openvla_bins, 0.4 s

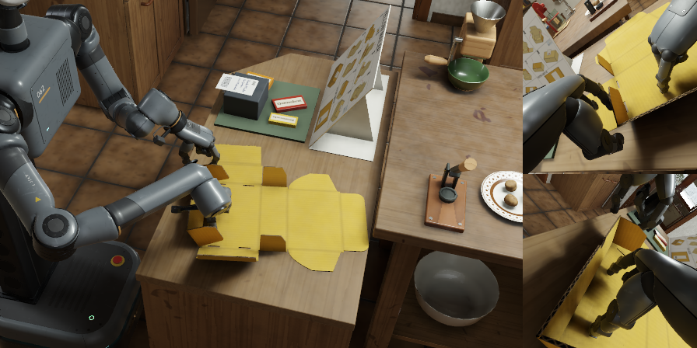R -118 116 1780, 4 69 72, 4 -72 69, 56, tips 16 -2 124, 28 97 125, 6 44 71, -13 41 64. L -165 -30 1848, -3 71 71, -99 5 -9, 24, tips 17 -18 121, 26 -74 121, 6 -45 63, -14 -43 56. Base. Camera 2179, 4 -70 -72

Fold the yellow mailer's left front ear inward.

128 128 128 128 128 128 156 128 127 127 128 128 128 128 128 129 128 128 129 132 143 125 128 133 135 67 128 127 128 127 129 127 128 128 128 128 128 128 128 128 128
